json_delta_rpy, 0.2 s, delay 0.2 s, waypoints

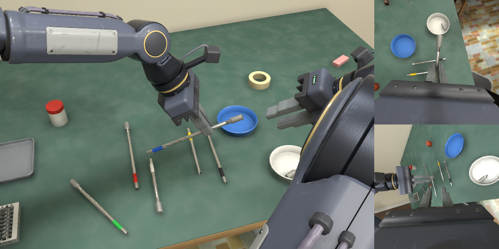R 632 -191 197, 7 74 -67, 22 -66 -71, 24. L 628 -56 128, 15 -45 -88, -93 -36 2, 7. Camera 131 -233 655, 65 29 -70, 38 -92 -2

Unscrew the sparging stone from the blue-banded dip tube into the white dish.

{"right": {"position": {"x": -2.6, "y": 20.1, "z": -7.3}, "rotation": {"roll": 8.8, "pitch": 22.7, "yaw": -9.8}}, "left": {"position": {"x": -0.9, "y": -18.8, "z": 10.1}, "rotation": {"roll": 0.1, "pitch": -10.0, "yaw": -15.4}, "grip": 0.00}}
